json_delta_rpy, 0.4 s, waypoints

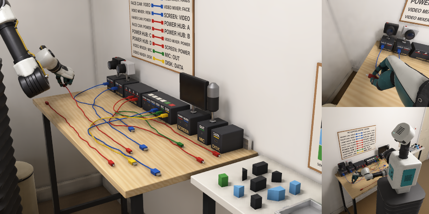R 360 -358 75, 45 22 -87, 43 -90 0, 0, tips 15 35 124, 16 57 125, 7 44 68, -10 40 60, -21 39 54. Base. Camera -1695 -692 600, 95 -7 -31, -8 -100 -3

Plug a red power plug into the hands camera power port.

{"arm": {"position": {"x": 18.9, "y": -65.6, "z": 34.0}, "rotation": {"roll": 0.2, "pitch": 0.0, "yaw": -18.6}, "thumb": {"thumb_x": 1.3, "thumb_y": 13.2, "thumb_z": -4.1}, "index": {"index_x": 2.1, "index_y": -13.4, "index_z": -4.9}, "middle": {"middle_x": 0.0, "middle_y": 0.1, "middle_z": -4.4}, "ring": {"ring_x": 0.1, "ring_y": 1.2, "ring_z": -3.2}, "little": {"little_x": -0.2, "little_y": 1.5, "little_z": -3.1}}, "base": {"forward": 0.0, "left": 0.2, "turn_left": 0.0}}
